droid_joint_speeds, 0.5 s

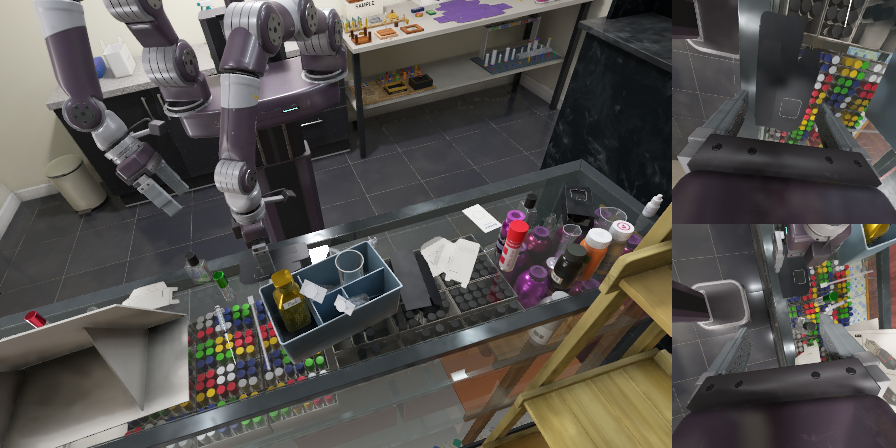R joints 25 12 24 119 53 35 16, 384 -227 196, 22 40 -89, 97 -1 24, 94. L joints -33 61 7 76 0 36 -56, 469 -79 47, 0 0 -100, 100 1 0, 94. Torso joints 940. Base. Camera 1073 14 682, -70 10 -70, 24 96 -11

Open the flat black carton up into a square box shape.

[0.00, 0.00, 0.00, 0.00, 0.00, 0.00, 0.00, 0.00, 0.00, 0.09, 0.02, -0.06, 0.00, -0.06, 0.00, 0.00, 0.000, 0.000, 0.000, 0.000]
